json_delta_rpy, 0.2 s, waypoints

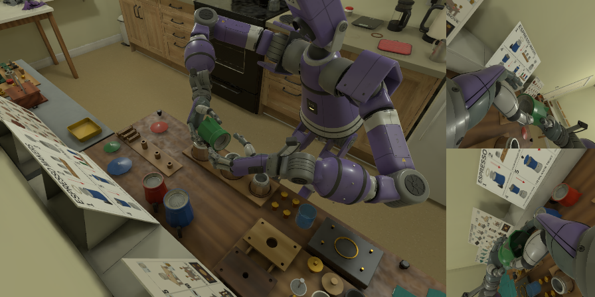R 520 -26 292, 0 100 -1, 82 -1 -57, 59, tips 15 11 124, 24 85 125, 6 85 125, -11 43 56. L 530 61 302, 0 -100 0, -99 0 17, 75, tips 15 -2 124, 24 -92 126, 6 -91 125, -10 -41 66. Base. Camera 865 512 832, -42 -58 -70, -81 59 0

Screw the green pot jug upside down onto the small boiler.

{"right": {"position": {"x": -11.0, "y": 5.2, "z": -5.7}, "rotation": {"roll": -6.1, "pitch": -15.9, "yaw": 1.9}, "grip": 0.46, "thumb": {"thumb_x": 4.4, "thumb_y": 46.1, "thumb_z": -14.0}, "index": {"index_x": -1.9, "index_y": -25.2, "index_z": -4.0}, "middle": {"middle_x": -0.6, "middle_y": -24.4, "middle_z": -6.0}, "ring": {"ring_x": 0.0, "ring_y": 0.0, "ring_z": -0.1}}, "left": {"position": {"x": -2.7, "y": 33.2, "z": -1.2}, "rotation": {"roll": 4.1, "pitch": -0.2, "yaw": 0.0}, "grip": 0.77, "thumb": {"thumb_x": 0.2, "thumb_y": 0.7, "thumb_z": 0.1}, "index": {"index_x": 0.0, "index_y": 0.2, "index_z": 0.0}, "middle": {"middle_x": 0.0, "middle_y": 0.2, "middle_z": 0.0}, "ring": {"ring_x": 0.0, "ring_y": -0.3, "ring_z": -0.2}}, "base": {"forward": 0.1, "left": 0.0, "turn_left": 0.0}}
